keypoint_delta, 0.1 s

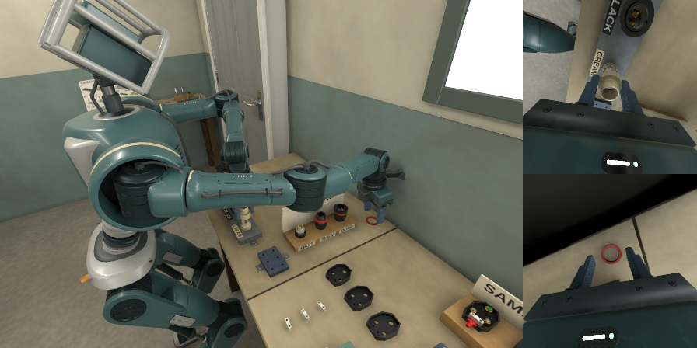R 323 564 625, 17 98 5, 26 0 -97, 56. L -93 510 605, 0 100 0, 83 0 55, 39. Base. Camera 598, -4 53 85, 100 8 0

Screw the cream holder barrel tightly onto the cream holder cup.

R500500500 L499502500493500497506500505 B500500500
